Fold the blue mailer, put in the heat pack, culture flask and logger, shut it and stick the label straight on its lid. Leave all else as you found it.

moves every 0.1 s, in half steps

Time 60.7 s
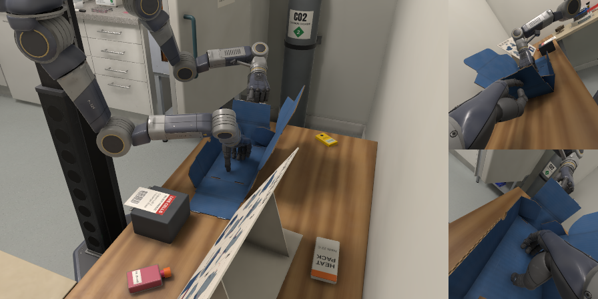C534 R509672492500600500534500594055t516511624i522583625m504579625r488581622l472583609e428629463 L528654552490595471500530596000t533422594i532383618m505460564r491462559l479463554e463626587

L489474443513516490500i497506502
L503492493509510495500i497504501
L520508550508504497500i499502501
L529524574506502497500i499502501e521478533
L534532580506506497500
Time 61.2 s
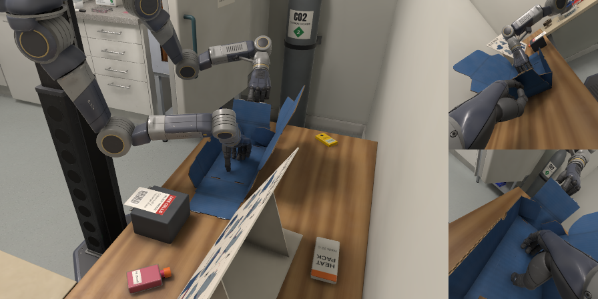C534 R509672492500600500534500594055t516511624i522583625m504579625r488581622l472583609e428629463 L530654555493598481509520598000t533422594i528390621m505460564r491462559l479463554e466624590

L536528578505512495500
L537514573505516495500i500499500
L540478565505518493500
L539450555505516493500i501499500
L523462531505510495500
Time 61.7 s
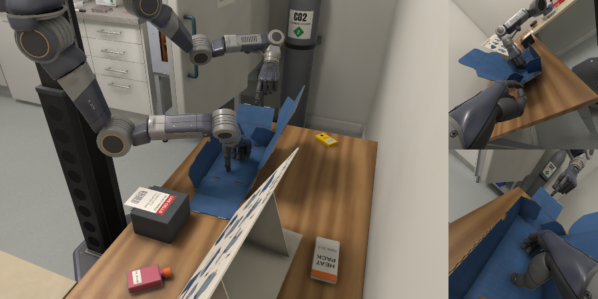C534 R509672492500600500534500594055t516511624i522583625m504579625r488581622l472583609e428629463 L541652574496599485524515596000t533422594i528390621m505460564r491462559l479463554e479611598

L507486509
hold
L500500498500500500500
hold
Lt500507509i499501501m500501505
Lt497527524i496502502m500500522r500504511l500502504
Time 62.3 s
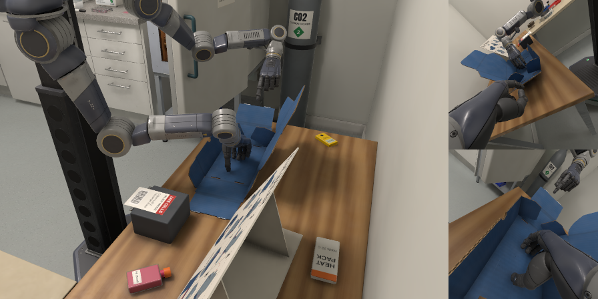C534 R509672492500600500534500594055t516511624i522583625m504579625r488581622l472583609e428629463 L542650576497599487526514596000t533425599i529390622m505461566r491462559l479463555e480610598

Lt490564532i494503503m499474553r498493542l501502526
Lt487575522i493504502m499441555r497454562l497480550
Lt485563506m499442537r495436550l493441546
Lt490537496m500461511r497439521l492433522
Lm500480500r502467500l496451498
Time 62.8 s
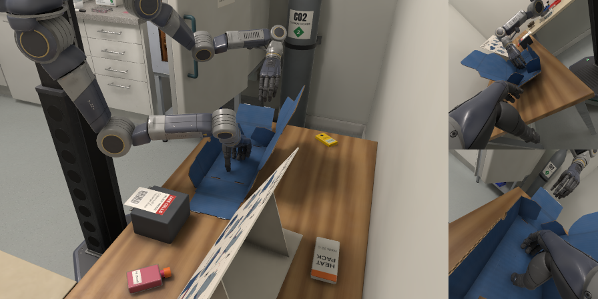C534 R509672492500600500534500594055t516511624i522583625m504579625r488581622l472583609e428629463 L542650576497599487526514596093t516509624i521398625m504403626r486402623l472407607e480610598

Lr501486498l500484495
Lr501494499l501495497
Ll501497498
L498494500t500493501i500505500m500508500r500508500l500503502
L492480503t500489501i500510500m500512500r500512500l500506504
